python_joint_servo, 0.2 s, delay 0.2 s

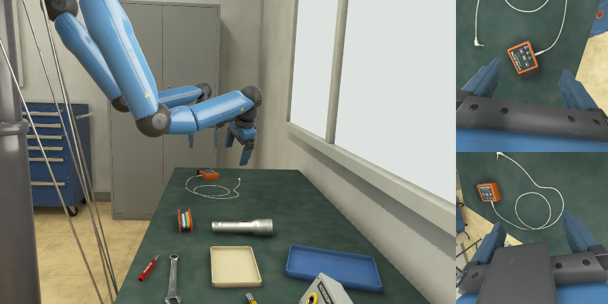R joints 5 17 91 27 -102 5, 557 -155 161, 11 44 -89, -1 -90 -44, 94. L joints -10 27 76 9 -105 65, 576 97 144, -5 -15 -99, -80 60 -4, 94. Torso joints 771. Base. Camera -137 -1076 400, 57 80 -20, 82 -58 3
right.servo_j([0.082, 0.293, 1.588, 0.475, -1.773, 0.079])
right.gripper.move(0.094)
left.servo_j([-0.168, 0.471, 1.329, 0.159, -1.826, 1.131])
left.gripper.move(0.094)
torso.move(0.771)
base.move(0.000, 0.000, 0.000)

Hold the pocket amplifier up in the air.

right.servo_j([-0.039, 0.300, 1.557, 0.597, -1.722, 0.240])
left.servo_j([-0.089, 0.490, 1.220, 0.200, -1.734, 1.329])
